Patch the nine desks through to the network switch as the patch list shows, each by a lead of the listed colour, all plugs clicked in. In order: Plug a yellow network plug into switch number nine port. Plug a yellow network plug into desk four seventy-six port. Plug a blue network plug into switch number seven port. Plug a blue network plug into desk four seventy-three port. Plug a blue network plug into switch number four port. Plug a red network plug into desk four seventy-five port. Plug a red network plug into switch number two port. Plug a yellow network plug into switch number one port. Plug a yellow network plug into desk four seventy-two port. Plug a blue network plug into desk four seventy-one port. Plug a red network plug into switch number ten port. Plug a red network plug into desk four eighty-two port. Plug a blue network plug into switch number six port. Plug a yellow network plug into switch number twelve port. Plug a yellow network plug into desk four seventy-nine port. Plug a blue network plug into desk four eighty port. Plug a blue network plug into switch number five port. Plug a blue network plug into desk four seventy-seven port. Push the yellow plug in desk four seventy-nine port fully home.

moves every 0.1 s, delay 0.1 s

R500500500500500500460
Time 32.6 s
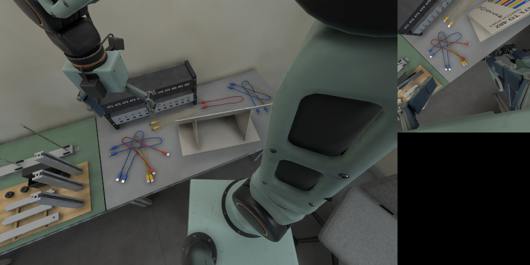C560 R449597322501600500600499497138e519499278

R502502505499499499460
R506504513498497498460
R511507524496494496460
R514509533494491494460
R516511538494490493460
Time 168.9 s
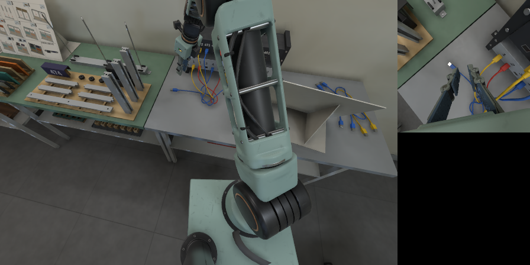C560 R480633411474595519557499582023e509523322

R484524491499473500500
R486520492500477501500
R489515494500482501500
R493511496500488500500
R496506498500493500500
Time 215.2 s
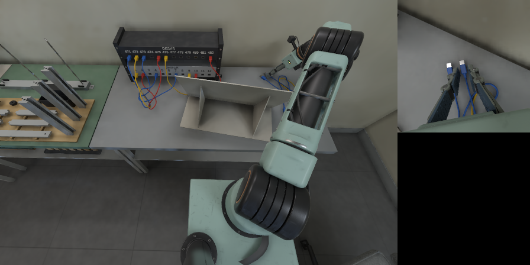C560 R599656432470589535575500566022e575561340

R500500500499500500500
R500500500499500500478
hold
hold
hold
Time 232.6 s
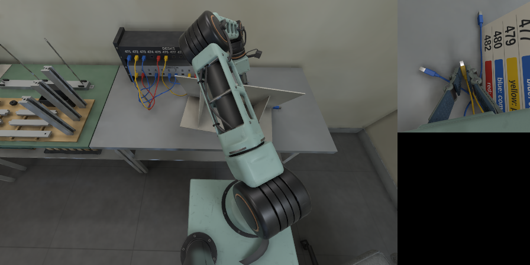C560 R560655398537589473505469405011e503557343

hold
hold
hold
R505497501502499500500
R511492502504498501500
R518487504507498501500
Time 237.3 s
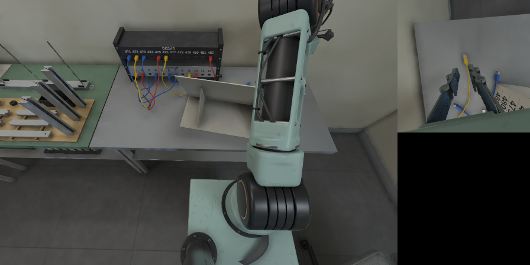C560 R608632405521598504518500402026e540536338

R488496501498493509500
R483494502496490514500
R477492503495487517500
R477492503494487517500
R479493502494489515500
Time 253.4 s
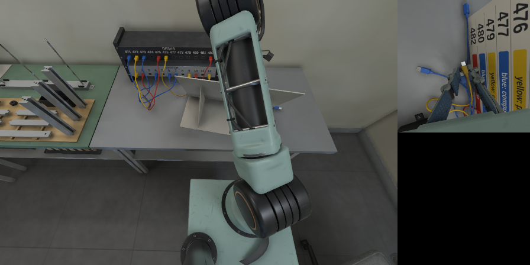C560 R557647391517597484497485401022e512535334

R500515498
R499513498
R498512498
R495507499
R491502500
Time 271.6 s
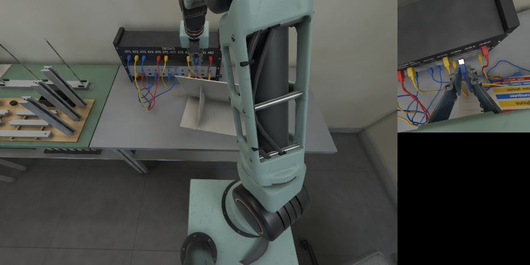C560 R497617407502593536600499496013e511510305

hold
hold
R500500500
hold
hold
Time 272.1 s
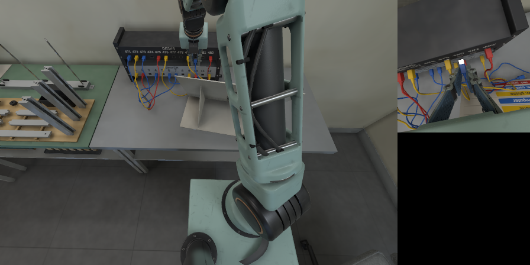C560 R497619409501593537600500497013e510512307

hold
R500499500
R500498502
R501498504501499500500
R501499504
R500500505
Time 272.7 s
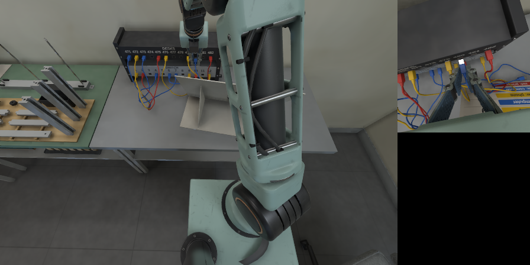C560 R497618410501593538600500498013e510512307

R500500506
R500500506
R501500506
R500500507
R500500508502500500500
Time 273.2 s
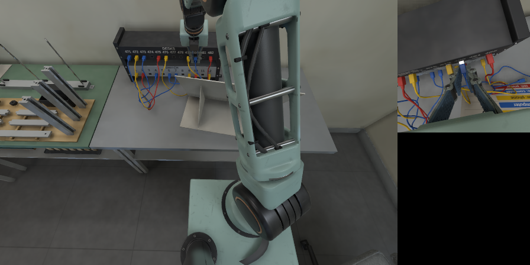C560 R497618413501593537600500498013e510513309

R500499509
R500499510503500500500e495502502
R500499512
R500499511503500500500
R501498512
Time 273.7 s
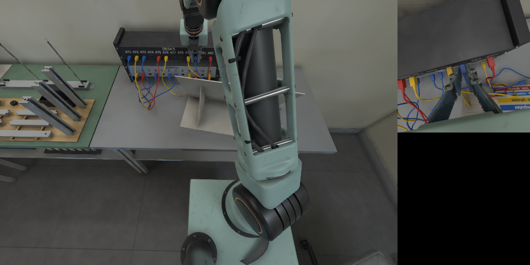C560 R497618415501593538600499498013e509514311

R501498514504500501500
R500498516
R500502502500500500500
hold
hold
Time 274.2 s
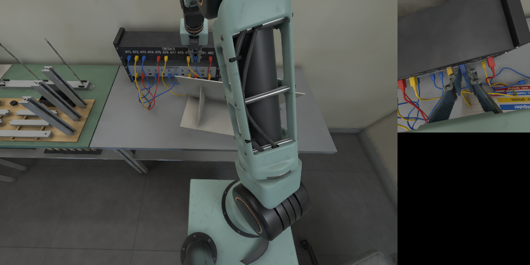C560 R497618414501593537600500498013e509515311

hold
hold
hold
R500501501
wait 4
R500500500
hold
hold
hold
R500500500500500500510
R500500500500500500506
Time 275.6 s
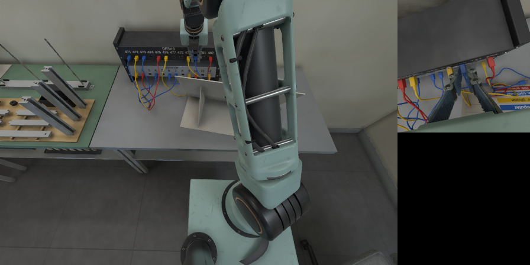C560 R497618414501593537600500498013e509514310

hold
hold
R500498499
R500490495
R500481490
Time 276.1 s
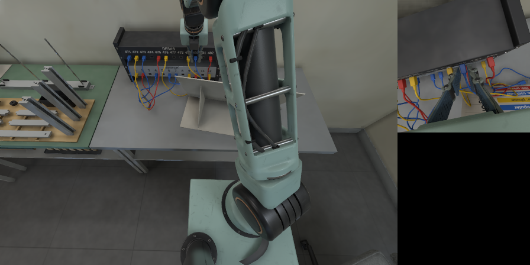C560 R497618414501593537600500498019e509514310

R500474486
R500478485
R500494488
R502510492499501500504
R509517496497505500500
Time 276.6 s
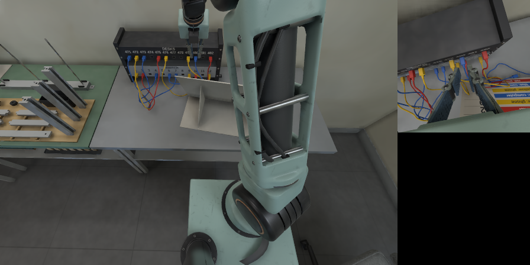C560 R497609407501593538600500498019e512509302

R519514498496509500500
R530502500494513501500
R538491501493517501500
R542488501493519502500
R541490500494520502500
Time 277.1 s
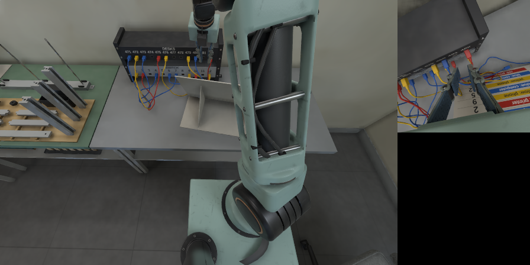C560 R509612406507596529598500479023e512510306

R542493500494521502500
R541497499494521502500
R542501498495522503500
R542503497496523503500
R540505497496523503500
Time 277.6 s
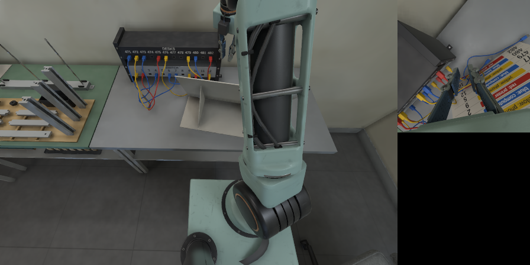C560 R532609406510598515581500442023e517513312

R539507497497522503500
R535506497498520503500
R529504498498516503500
R520503499498511502500
R511502499499507501500
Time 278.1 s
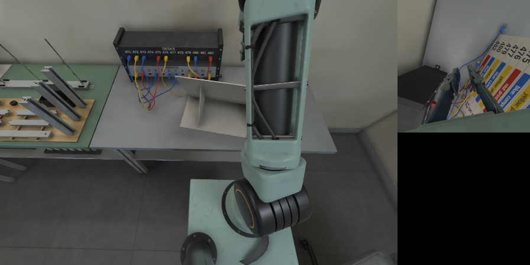C560 R552612404508600505553500415023e522517320

R504501499
hold
hold
R500500500
R500502499501501499500
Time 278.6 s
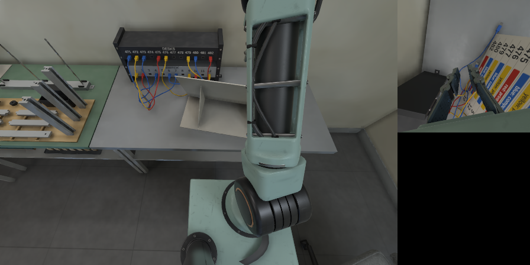C560 R555612404507600504548500412023e523518321

R498508496501504498500
R496515492501508497500
R493523487502512495500
R492528484503514493500e475501494
R491530483503515493500
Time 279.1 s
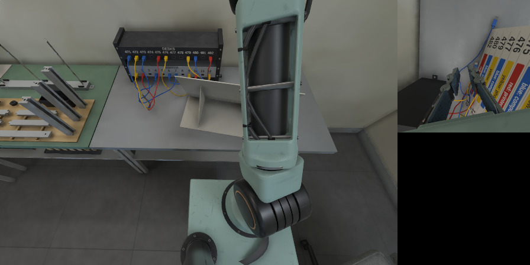C560 R553620399514599505535500406023e519518319

R491532484502516493500
R492532484501516493500
R492530484501515493500
R493528485501514493500
R494522488500512494500
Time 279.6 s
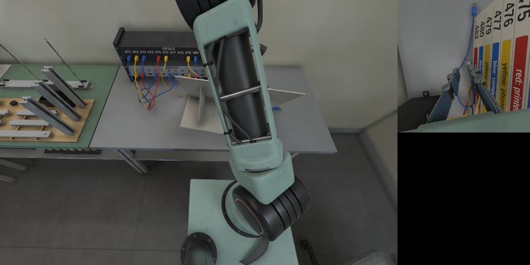C560 R548637390528596502506500400023e504522319

R496515492499508496500
R497510495500504498500
R499504498500502499500
hold
hold
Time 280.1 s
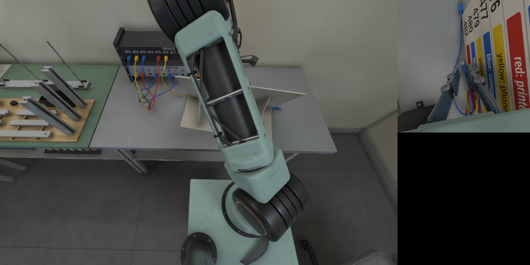C560 R546644387534594498495500400023e497528320

R500500500
R500501500499500502500
R501504502495500507500
R502507503491501511500
R503511504489502513500
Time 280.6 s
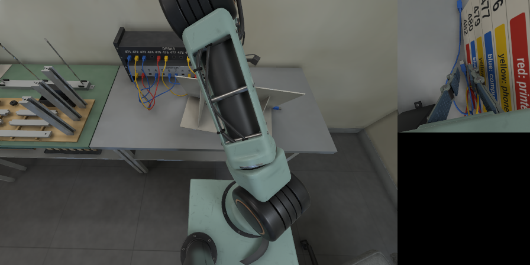C560 R547645388527596493495495400023e500528323

R502512504489502514500
R502512504489503515500
R503512503489503514500
R503511503489504513500
R502509503491504511500
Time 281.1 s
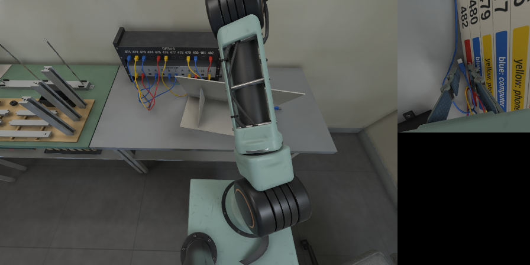C560 R548651390502596472494472404023e516539337

R502508502496502507500
R500507501
R499503498
R499502496
hold
